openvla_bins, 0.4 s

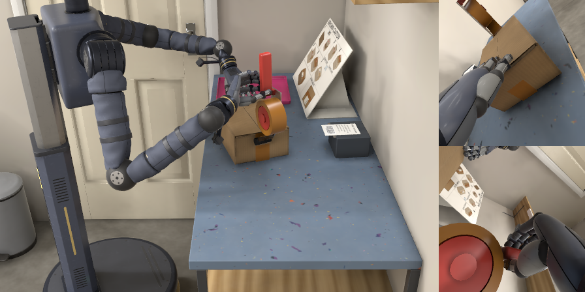R 134 -169 1577, 96 -18 22, -29 -67 69, 17, tips 8 25 125, 21 54 124, 4 60 125, -12 64 122, -27 66 110. L 64 -156 1968, 19 93 32, -27 -26 93, 30, tips 56 -104 74, 27 -144 96, 4 -153 101, -18 -145 98, -40 -124 85. Base. Camera 889, -4 -87 -49

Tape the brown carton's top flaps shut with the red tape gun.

123 110 136 95 134 121 6 130 128 127 128 128 128 128 128 128 128 128 128 127 127 128 128 128 128 128 128 128 40 128 128 128 128 128 129 128 127 128 128 128 128 128 128 128 128 128 128
